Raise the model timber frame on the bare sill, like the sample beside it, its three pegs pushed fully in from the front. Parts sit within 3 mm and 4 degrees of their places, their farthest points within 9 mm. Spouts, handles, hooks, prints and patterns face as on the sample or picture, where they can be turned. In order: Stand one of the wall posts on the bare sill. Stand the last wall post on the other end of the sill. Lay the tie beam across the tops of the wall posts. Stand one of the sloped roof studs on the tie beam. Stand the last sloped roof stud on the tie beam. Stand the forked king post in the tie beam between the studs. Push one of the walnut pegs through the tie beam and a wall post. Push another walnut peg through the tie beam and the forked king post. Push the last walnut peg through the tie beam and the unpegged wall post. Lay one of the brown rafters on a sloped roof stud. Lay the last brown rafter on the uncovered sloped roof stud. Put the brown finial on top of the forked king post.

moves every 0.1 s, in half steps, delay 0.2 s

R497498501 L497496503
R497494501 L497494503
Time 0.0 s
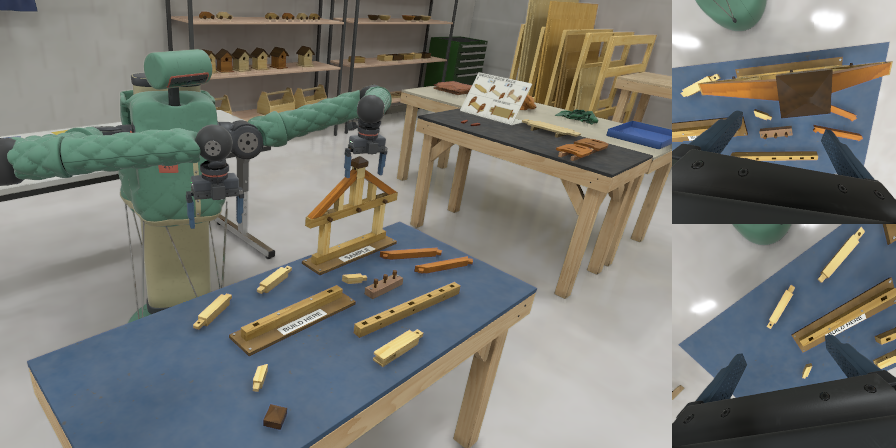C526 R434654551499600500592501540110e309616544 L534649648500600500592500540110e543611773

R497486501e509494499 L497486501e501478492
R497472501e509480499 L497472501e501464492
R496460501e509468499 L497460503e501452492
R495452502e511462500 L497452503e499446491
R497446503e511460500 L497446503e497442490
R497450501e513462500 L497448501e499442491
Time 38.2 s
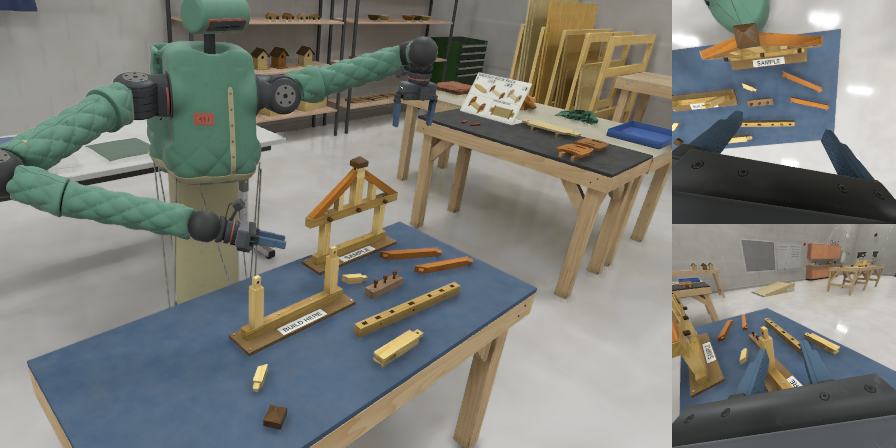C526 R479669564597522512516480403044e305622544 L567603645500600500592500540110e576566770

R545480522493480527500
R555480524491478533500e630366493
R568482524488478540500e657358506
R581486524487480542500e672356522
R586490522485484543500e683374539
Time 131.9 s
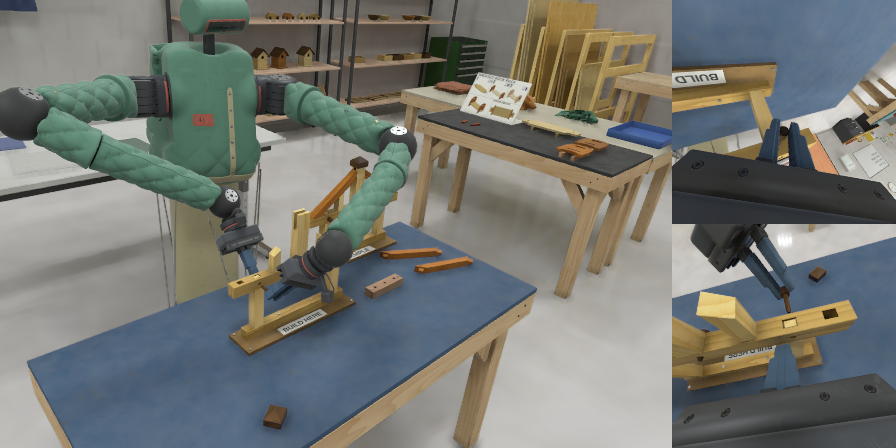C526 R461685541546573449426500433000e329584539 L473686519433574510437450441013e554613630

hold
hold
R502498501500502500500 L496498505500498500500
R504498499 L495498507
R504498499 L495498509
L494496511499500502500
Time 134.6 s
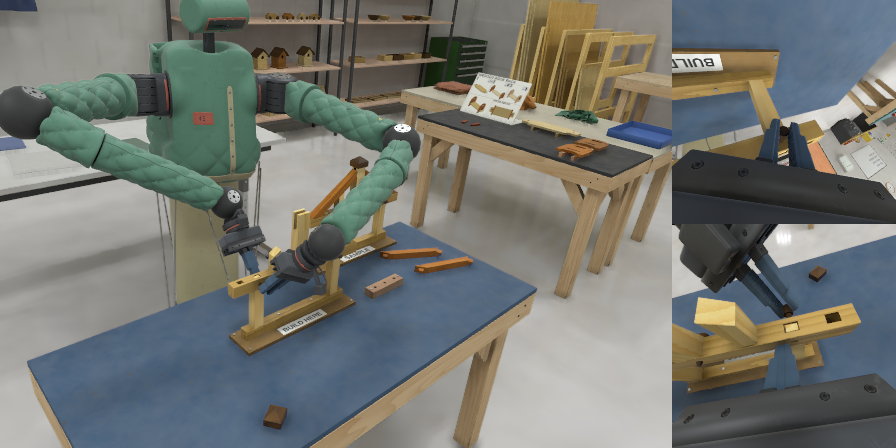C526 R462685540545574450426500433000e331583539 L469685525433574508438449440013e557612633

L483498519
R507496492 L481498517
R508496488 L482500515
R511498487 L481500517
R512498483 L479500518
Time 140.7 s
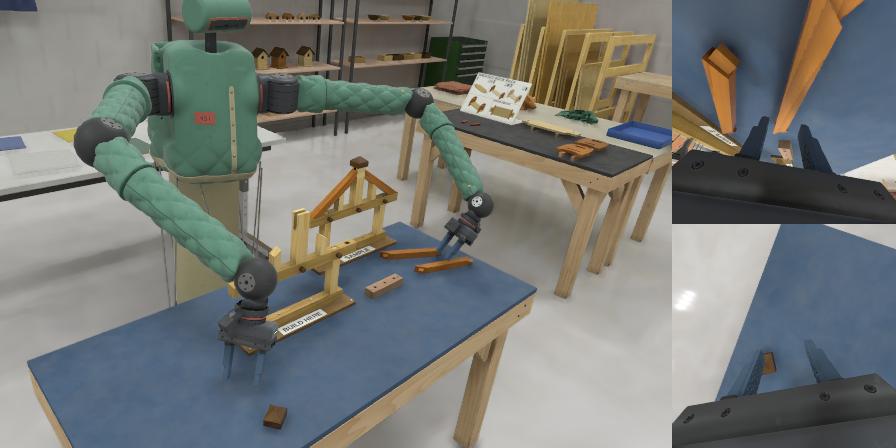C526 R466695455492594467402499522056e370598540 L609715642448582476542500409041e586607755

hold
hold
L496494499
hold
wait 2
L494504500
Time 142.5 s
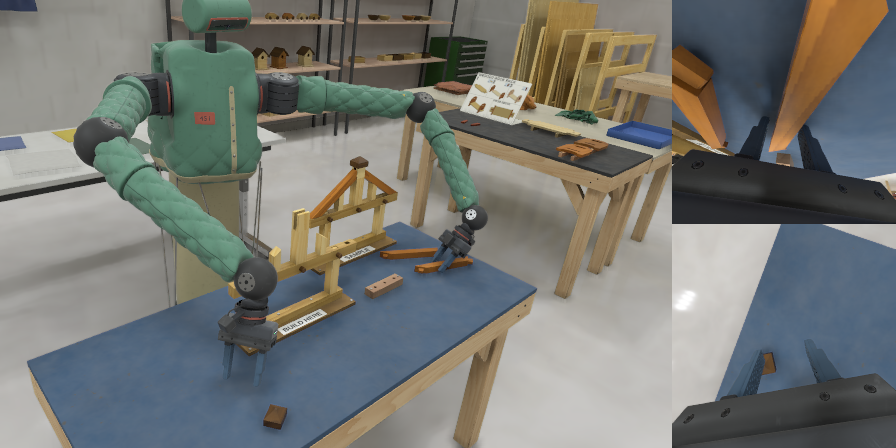C526 R466695455492594467402499522056e370598540 L605726640447582476541500409041e588610749

hold
hold
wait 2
L498486499
L496476499498500499500
L491458497496502494500
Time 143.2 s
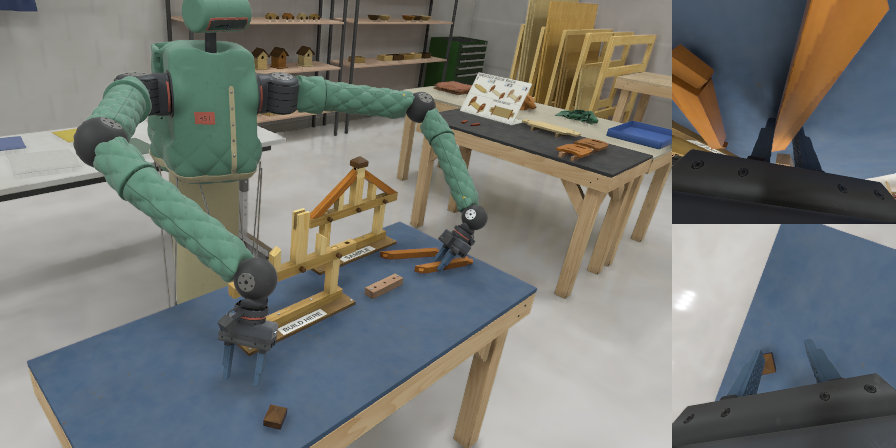C526 R466695455492594467402499522056e370598540 L605726640448582476541500409024e588610749

L486442493493506489500
L476428485490512481500
R496496501 L466422477484516473500
L455426471482520466500
L451432466482524462500
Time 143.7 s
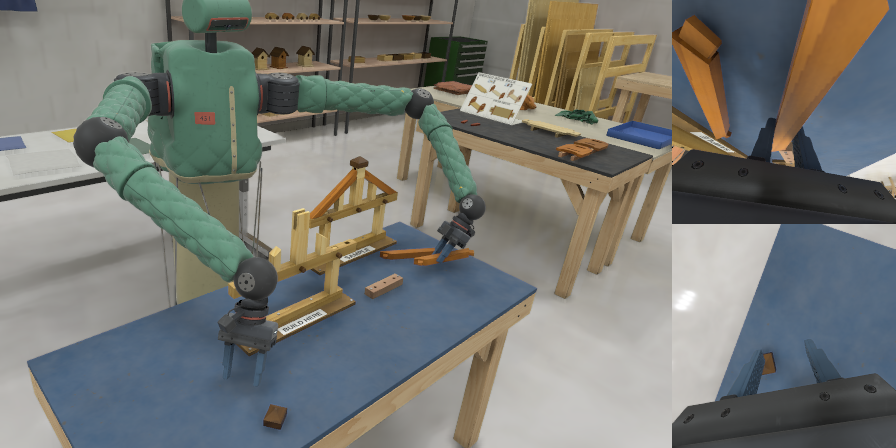C526 R466695455492594467402499522056e370598540 L604718638452584475538495408024e586607756

L444436459483526458500
L442438459484526456500
L440442460487526457500
L438442459489526458500
L435442456491528459500
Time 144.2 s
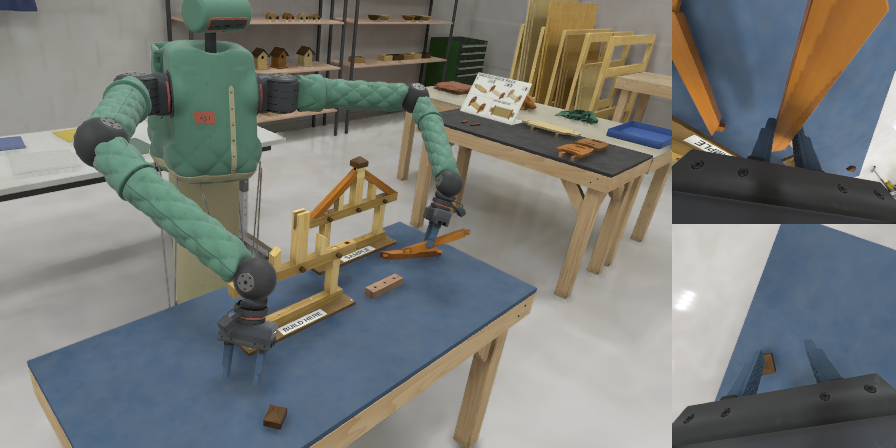C526 R466695455492594467402499522056e370598540 L590699628479592468510469405024e583605765

L435444456494526458500
L433446455496526456500
L431444455498526457500
L431446455500524458500
L431448455503524456500
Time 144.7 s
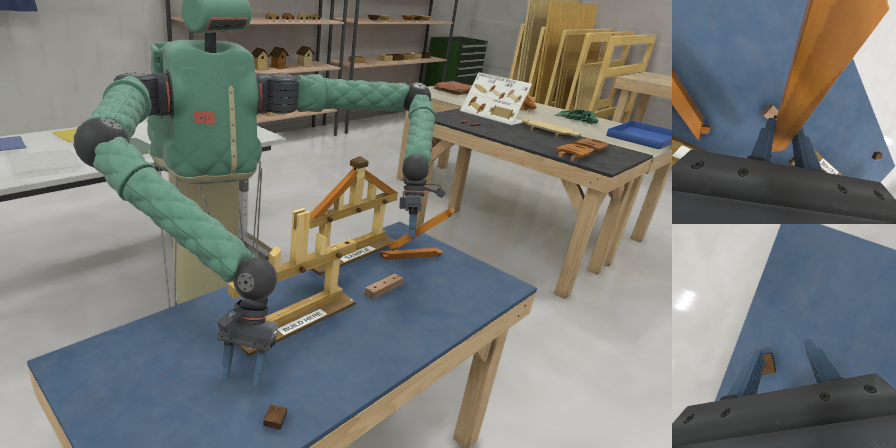C526 R466695455492594467402499522056e370598540 L574685617506593463474466410024e585604760

L429448454505524457500
L429448456506524458500
L429448456509524457500
Re523520502 L431448456511522455500e509440359
L431450455513520456500e501430346
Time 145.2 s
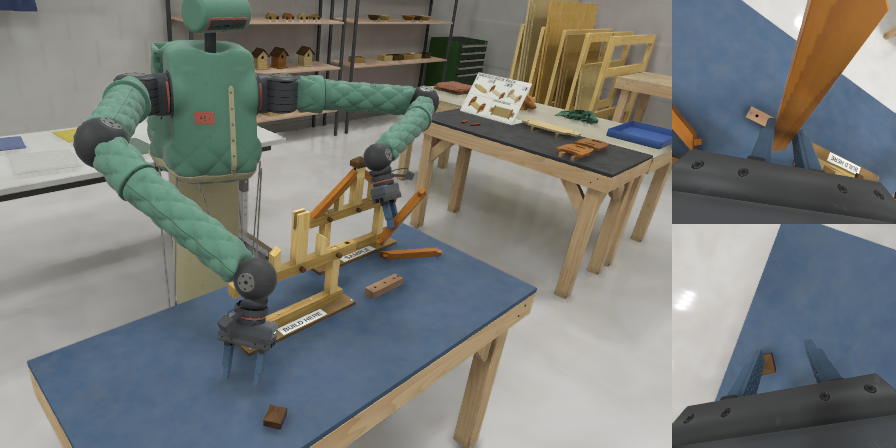C526 R466695455492594467402499522056e370598540 L556672605533586461445484418024e589603740

L427446453517520453500e493436334
L423452454519520452500e484454333
L431456456520518454500e474460340
L432458459523518453500e462456336
L433462462525516454500e452460341
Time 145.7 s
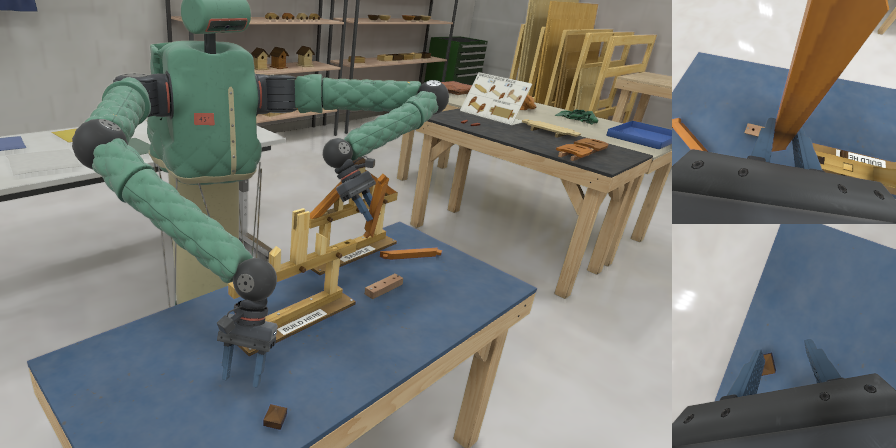C526 R466695455492594467402499522056e370599540 L539660593558573463431519430024e589590705

L434466460527514452500e443460342
L435472462529510453500e432456345
L440482466528508457500e416438352
L447490471527506461500e402420362
L457504477524504468500e402426381
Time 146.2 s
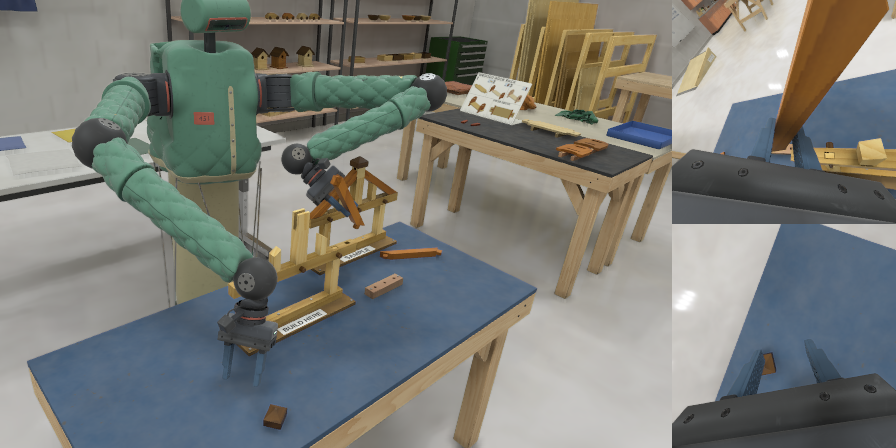C526 R466695455492594467402499522056e370598540 L522652583579552468440561449024e576578665

L469514485519502477500e416450407
L483520494510502489500e443478440
L494518500504502495500e468488465
L499510504e483500481
hold
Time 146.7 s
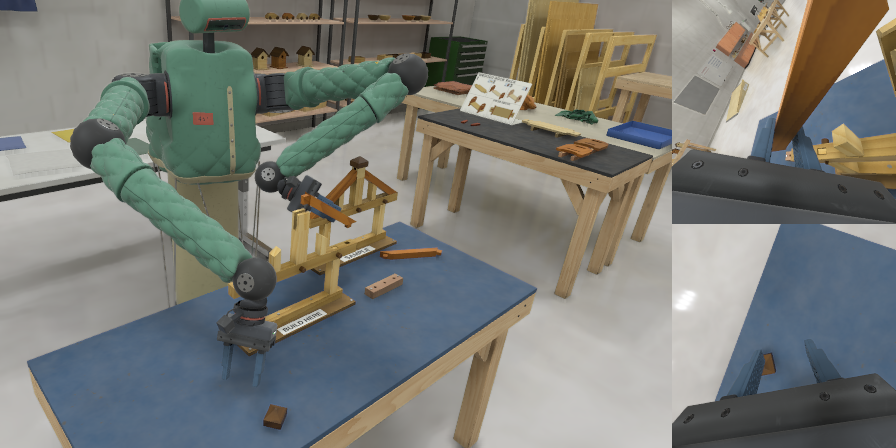C526 R465695455492594467402499522056e370598540 L513654577590535473457583464024e555561639

hold
hold
hold
hold
L499498502
hold
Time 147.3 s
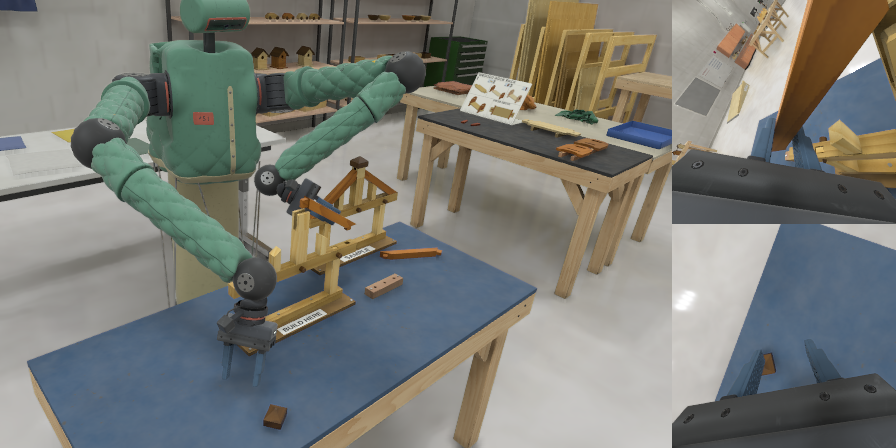C526 R465695455492594467402499522056e370598540 L513655577590535472457583465024e553560638

hold
hold
L497500503
L499504504498500499500
L501506504
L502506505498500499500
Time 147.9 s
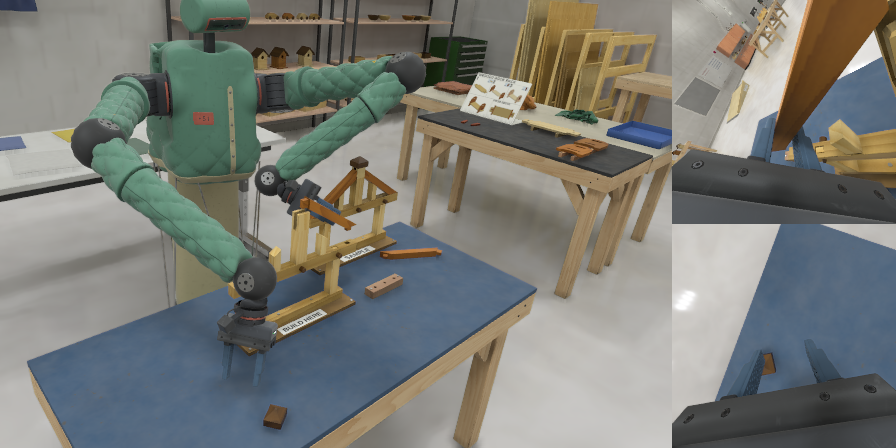C526 R466695455492594467402499522056e370598540 L513656577590535472457583465024e553560638

L500506506
L499508504498502499500
L497508501
L497508501
L497508503
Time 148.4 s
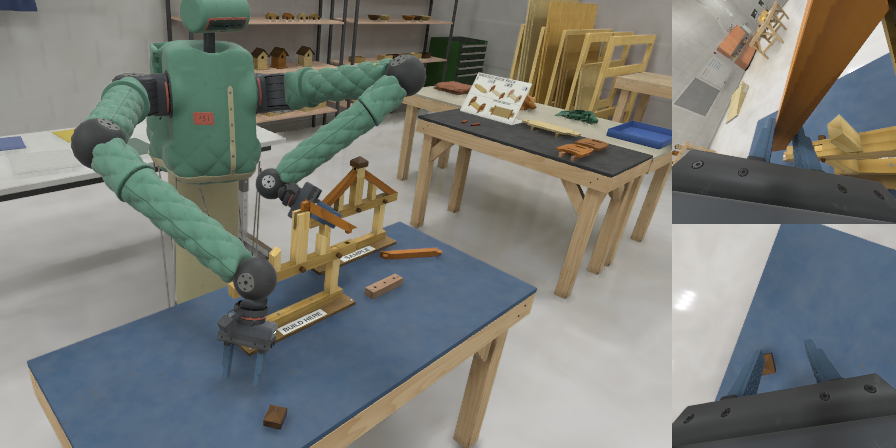C526 R466695455492594467402499522056e370598540 L514658578590534471457583464024e554562637

L499510504
L499510502
L499510502
L497508501
L497508501
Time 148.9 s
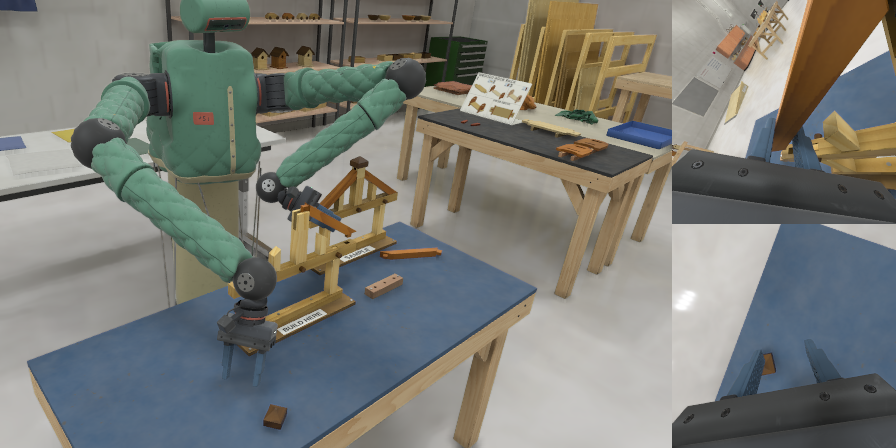C526 R465695455492594467402499522056e370598540 L514661578589534471457582463024e554564636

L497510501
L499510502
L499508502
L499508502
L497508501
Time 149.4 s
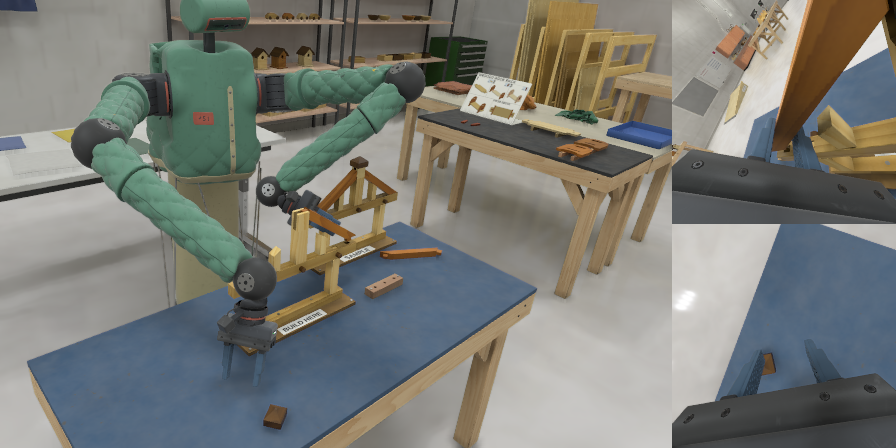C526 R466695455492594467402499522056e370598540 L514665578589534471457582464024e554567635

L497508501
L497508501
L499510502
L499510504501500498500
L497506503
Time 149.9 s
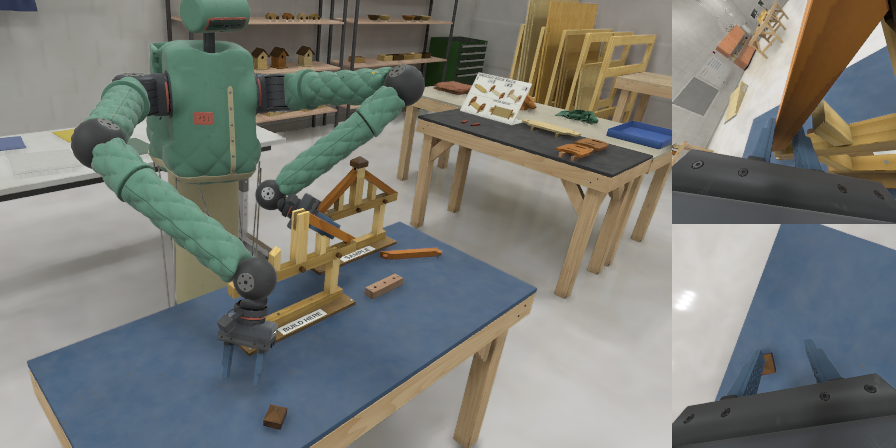C526 R465695455492594467402499522056e370598540 L513667577589534471457582464024e553569634

L497506503499498496500
L495504502
L495504502499498496500e487510483
L495504502e485510482
L497506503501498496500
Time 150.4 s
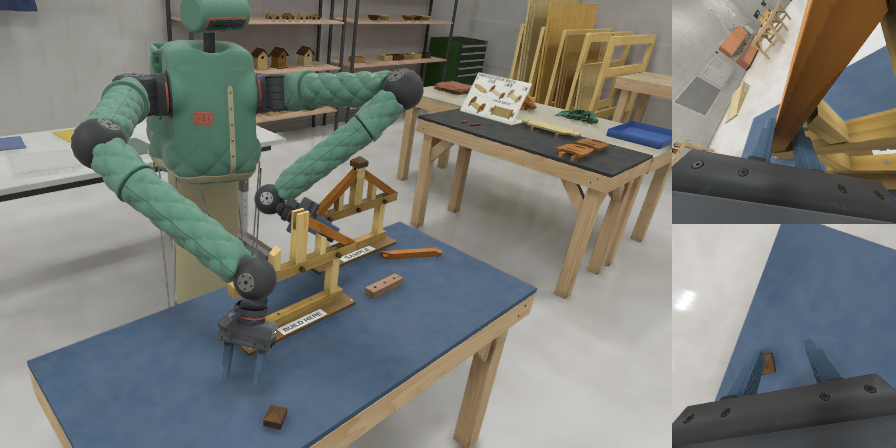C526 R466695455492594467402499522056e370598540 L513670578590532472459583462024e553571632

L497506503
L499508504
L499510502
L501514503
L501518503
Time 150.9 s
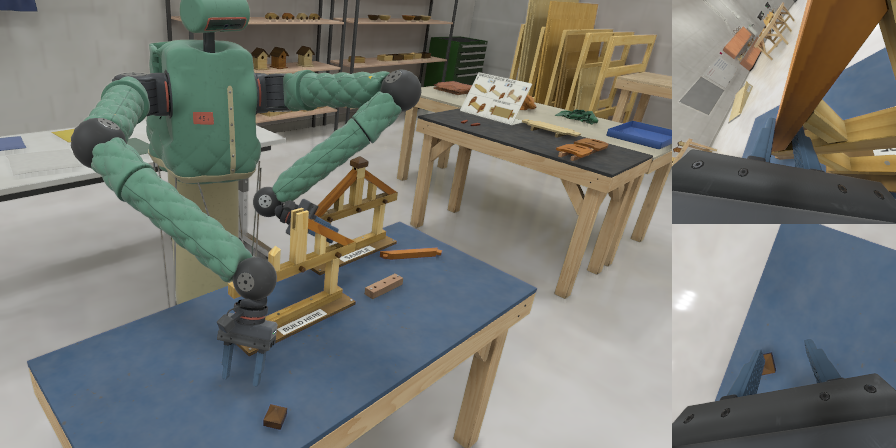C526 R465695455492594467402499522056e370598540 L513670578591530472461583461024e551572630

R499498502 L500498500502500501500
hold
L500498500
hold
hold
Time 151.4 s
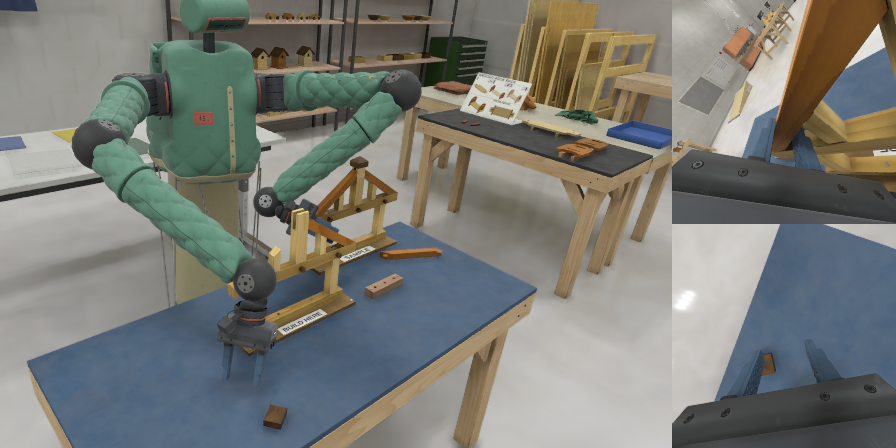C526 R466696455492594467402499522056e370599540 L513670578591531473460583462024e551572631

hold
hold
L497498503500500500510
L497498503500500500509
hold
hold
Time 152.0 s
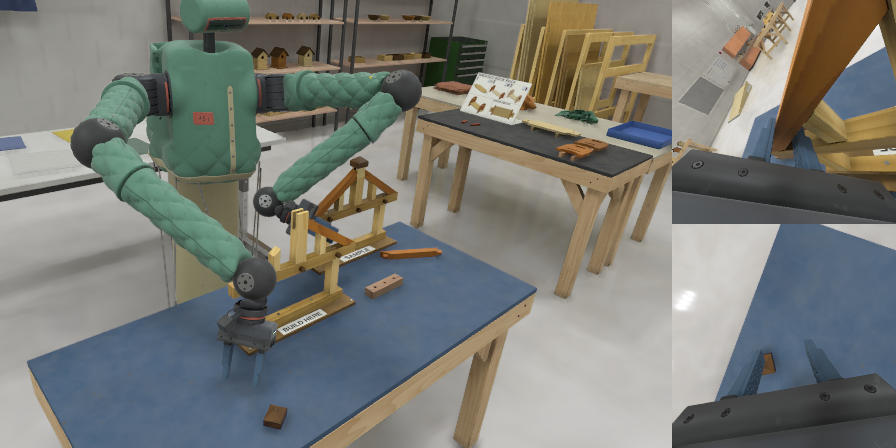C526 R465695455492594467402499522056e369598540 L513670578591531473460583462024e551572631

L495496502
L490494503e486502486
L480492508e476494479
L466486511e462484470
L459482515504500501500e463476472
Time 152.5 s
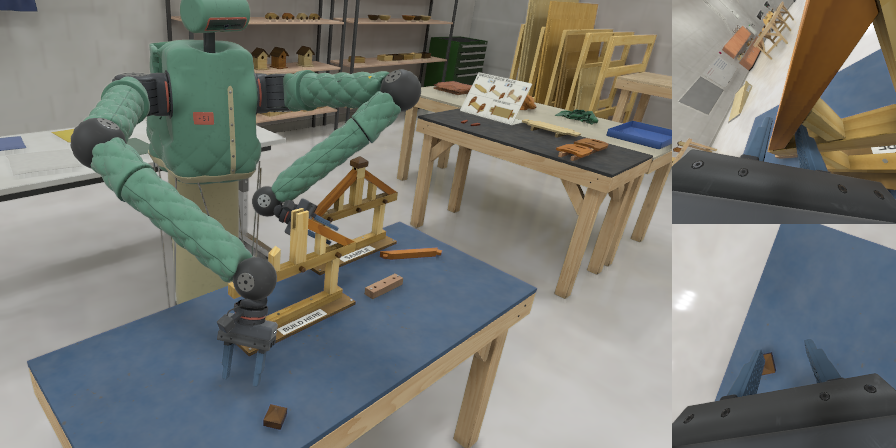C526 R465695455492594467402499522056e369598540 L512670578591531473460583461033e550572630

L461478516512504508500e480472491
L472476520520510516500
L489468524529516521500
L505462529536520525508
L516460533538524530500
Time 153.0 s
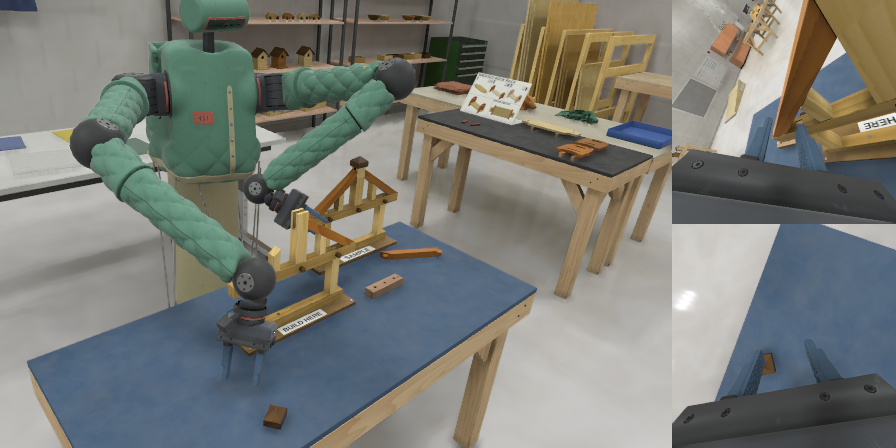C526 R465695455492594467402499522056e370598540 L503666582587540472453584473033e546564628

L522460535538528530500
L527460537537532532500
R497498501 L531464538536534532500e574476645
L534468542534536531500e568490649
L536474542530536530500e565506648
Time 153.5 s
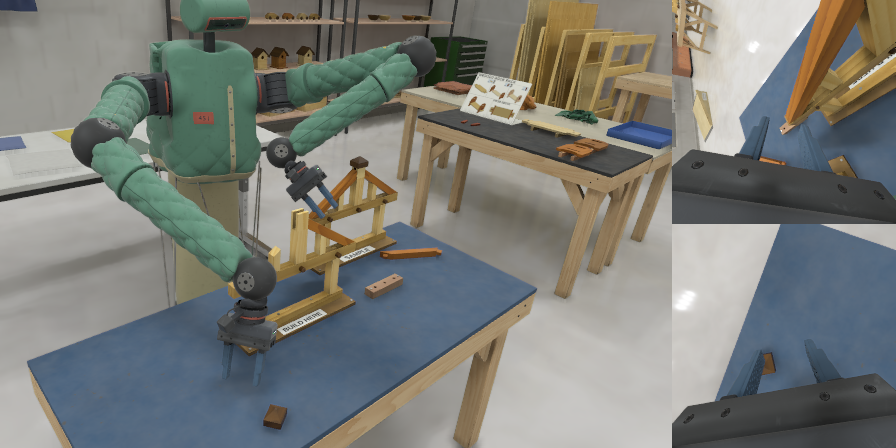C526 R465695455492594467402499522056e370598540 L508656591565570472430570514041e563551656

L541478546527538531500
L542484549525538532500
L544490549521538531500
L548496551518538527500e540566639
L547502553514536526500e526566624
